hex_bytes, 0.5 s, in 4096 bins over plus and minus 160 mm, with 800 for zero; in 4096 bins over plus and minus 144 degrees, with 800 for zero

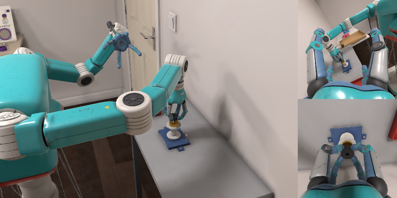R 74 600 889, -2 100 1, 53 0 85, 27, tips 0 -20 123, 20 0 123, 0 20 123, -20 0 122. L -123 402 1084, 16 7 -99, -94 -30 -17, 126, tips 0 73 123, 73 0 123, 0 -73 123, -73 0 123. Base. Camera 711, -2 51 86, 100 4 0

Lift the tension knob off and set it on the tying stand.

7A27616BE7FE7FE8C4E72800800800800800800800800800800800800800800800800800800000800800800800800800800800800800800800800800800
